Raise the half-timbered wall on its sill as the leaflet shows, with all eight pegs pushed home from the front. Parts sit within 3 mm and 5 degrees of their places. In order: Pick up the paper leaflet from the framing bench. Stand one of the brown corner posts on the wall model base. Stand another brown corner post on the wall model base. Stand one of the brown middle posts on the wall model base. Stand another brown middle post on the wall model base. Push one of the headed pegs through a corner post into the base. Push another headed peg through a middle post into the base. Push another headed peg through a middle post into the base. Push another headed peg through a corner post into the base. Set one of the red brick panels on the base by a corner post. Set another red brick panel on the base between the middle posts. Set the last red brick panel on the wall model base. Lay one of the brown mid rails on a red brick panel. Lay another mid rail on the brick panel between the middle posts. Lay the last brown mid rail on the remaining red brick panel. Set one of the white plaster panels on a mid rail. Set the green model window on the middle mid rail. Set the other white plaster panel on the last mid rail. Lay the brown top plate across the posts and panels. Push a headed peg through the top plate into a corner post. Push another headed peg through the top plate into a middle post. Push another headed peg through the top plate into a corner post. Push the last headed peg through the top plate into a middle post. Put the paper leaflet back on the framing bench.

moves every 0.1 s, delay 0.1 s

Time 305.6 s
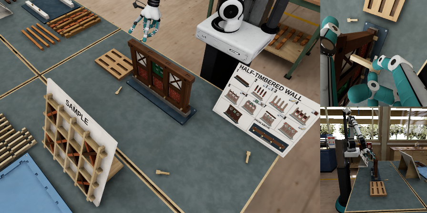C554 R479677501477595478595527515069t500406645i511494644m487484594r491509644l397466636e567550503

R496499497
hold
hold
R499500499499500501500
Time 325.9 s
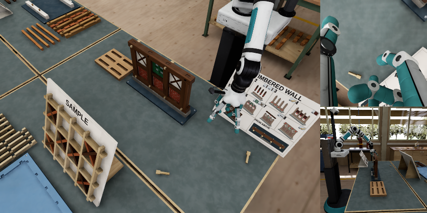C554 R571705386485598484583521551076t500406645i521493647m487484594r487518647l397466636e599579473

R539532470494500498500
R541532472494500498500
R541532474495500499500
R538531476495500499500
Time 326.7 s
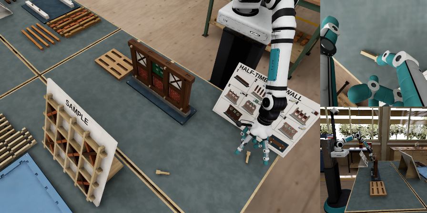C554 R603733362487595472584525548076t500406645i521493647m487484594r487518647l397467636e613605456

R501508499
R499504501
hold
hold
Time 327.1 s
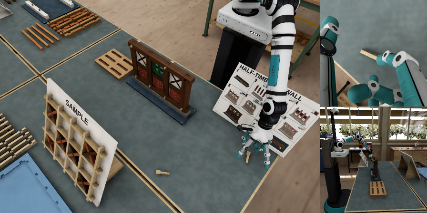C554 R604738360488595470584526548076t500406645i521493647m487484594r487518647l397466636e614609454

hold
hold
hold
R500498501
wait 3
R500507502
R500515502
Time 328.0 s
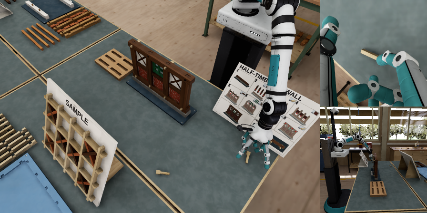C554 R604738360488595470584526547076t500406645i521493647m487484594r487518647l397466636e613609454

R500519501
R500518501
R500514502
R500508502
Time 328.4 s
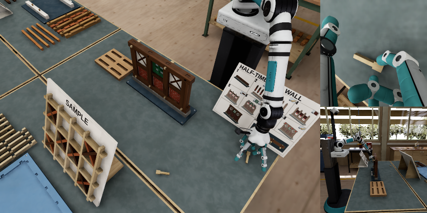C554 R604746360488595470584526548076t500406645i521493647m487484594r487518647l397467636e613615452

R500503502
hold
hold
R500499501i494502500r503495500
Ri491503497r505492497
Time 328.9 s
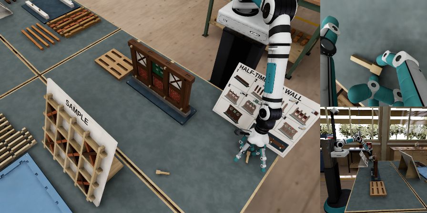C554 R604748360488595470584526548076t500406645i521493647m487484594r487518647l397466636e613616452

Ri490504497r506492496
Ri490504495r507491495
Ri490504495r506492496
Ri490504494r506493496
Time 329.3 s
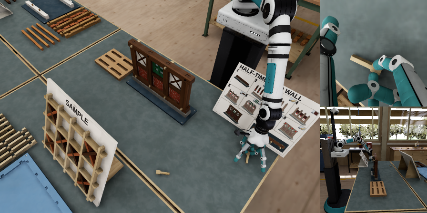C554 R604748360488595470584526548069t500406645i512495644m487484594r492510644l397466636e613617452

Ri490505494r507492495
hold
Rr508493495
Ri491506494
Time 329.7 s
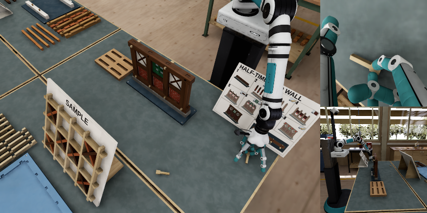C554 R604748360488595470584526548069t500406645i511495644m487484594r491509645l397467636e613617452

hold
hold
R499483502
R497467504
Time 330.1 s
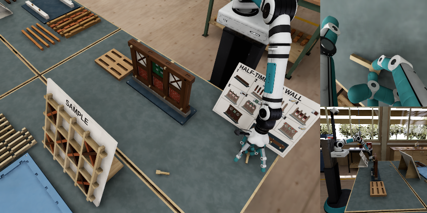C554 R604747360488595470584526548069t500406645i511495644m487484594r491509645l397467636e613617452

R488456512500501500500
R479455524501502499500
R475455531501502499500
R475458535502502500500
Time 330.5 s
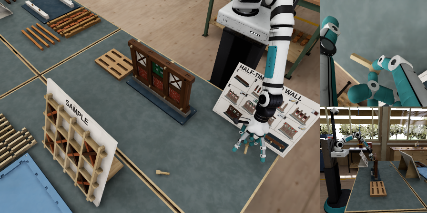C554 R598729367488595470585525546069t500406645i511495644m487484594r491509645l397467636e611601457

R474462537502502500500
R472464538501502500500
R469465538499503500500
R467465536498504500500
